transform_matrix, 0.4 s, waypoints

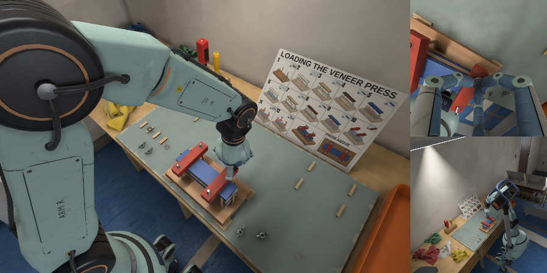R 372 -84 146, -1 0 -100, -4 -100 0, 17, tips 0 -18 132, 14 8 133, -14 8 133. Base. Camera 91 -270 741, 43 43 -79, 64 -76 -7
matrix: 0.999 -0.043 -0.005 0.372 -0.043 -0.999 -0.003 -0.084 -0.005 0.003 -1.000 0.146; gripper: 0.017; thumb: 0.000 -0.018 0.132; index: 0.014 0.008 0.133; middle: -0.014 0.008 0.133
base: 0.000 0.000 0.000

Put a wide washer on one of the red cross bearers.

matrix: 0.999 -0.043 -0.005 0.372 -0.043 -0.999 -0.003 -0.084 -0.005 0.004 -1.000 0.142; gripper: 0.003; thumb: 0.000 -0.015 0.131; index: 0.009 0.006 0.130; middle: -0.009 0.005 0.130
